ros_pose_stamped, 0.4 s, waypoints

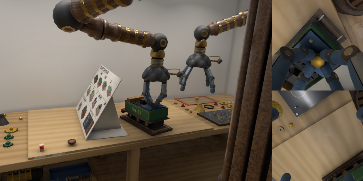R 569 -202 197, 0 0 -100, -24 97 0, 195, tips 0 -107 179, 107 0 179, 0 107 179, -107 0 179. L 503 90 148, 0 1 -100, -97 -24 -1, 21, tips 0 20 178, 20 0 178, 0 -20 178, -20 0 178. Base. Camera -449 611 479, 88 -39 -25, -40 -92 5
right_pose: {position: {x: 0.5687, y: -0.2016, z: 0.1966}, orientation: {x: -0.122, y: 0.993, z: -0.002, w: 0.000}}
right_gripper: {position: 0.1949}
right_thumb: {thumb_x: 0.0000, thumb_y: -0.1074, thumb_z: 0.1788}
right_index: {index_x: 0.1071, index_y: 0.0002, index_z: 0.1790}
right_middle: {middle_x: -0.0002, middle_y: 0.1071, middle_z: 0.1790}
right_ring: {ring_x: -0.1073, ring_y: -0.0001, ring_z: 0.1791}
left_pose: {position: {x: 0.5026, y: 0.0898, z: 0.1476}, orientation: {x: -0.788, y: 0.615, z: 0.000, w: 0.004}}
left_gripper: {position: 0.0205}
left_thumb: {thumb_x: 0.0000, thumb_y: 0.0200, thumb_z: 0.1775}
left_index: {index_x: 0.0201, index_y: 0.0000, index_z: 0.1777}
left_middle: {middle_x: -0.0004, middle_y: -0.0202, middle_z: 0.1777}
left_ring: {ring_x: -0.0201, ring_y: 0.0001, ring_z: 0.1776}
base: {forward: 0.0000, left: 0.0000, turn_left: 0.000}

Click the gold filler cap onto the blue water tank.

right_pose: {position: {x: 0.5677, y: -0.2016, z: 0.1977}, orientation: {x: -0.122, y: 0.993, z: -0.002, w: 0.001}}
right_gripper: {position: 0.1947}
right_thumb: {thumb_x: 0.0000, thumb_y: -0.1078, thumb_z: 0.1785}
right_index: {index_x: 0.1066, index_y: 0.0001, index_z: 0.1790}
right_middle: {middle_x: -0.0002, middle_y: 0.1072, middle_z: 0.1789}
right_ring: {ring_x: -0.1070, ring_y: -0.0001, ring_z: 0.1788}
left_pose: {position: {x: 0.5017, y: 0.0900, z: 0.1500}, orientation: {x: -0.788, y: 0.615, z: 0.000, w: 0.004}}
left_gripper: {position: 0.0050}
left_thumb: {thumb_x: 0.0000, thumb_y: -0.0020, thumb_z: 0.1639}
left_index: {index_x: -0.0128, index_y: 0.0002, index_z: 0.1559}
left_middle: {middle_x: -0.0003, middle_y: 0.0130, middle_z: 0.1553}
left_ring: {ring_x: 0.0131, ring_y: 0.0003, ring_z: 0.1550}
